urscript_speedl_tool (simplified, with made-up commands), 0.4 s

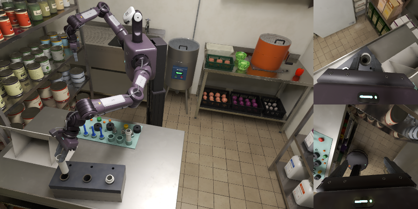R -590 755 1481, 0 100 0, -34 0 94, 110. L -410 825 593, -41 83 -39, -70 -1 71, 32. Base. Camera 1109, 4 63 78, 100 -6 0

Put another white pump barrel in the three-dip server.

right: speedl(in_tool([-0.001, 0.000, 0.000, 0.00, 0.00, 0.00]), a=5)
right: rq_move(0)
left: speedl(in_tool([0.014, -0.008, 0.029, 0.06, 0.01, -0.06]), a=5)
left: rq_move(191)
set_base([0.000, 0.000, 0.000])
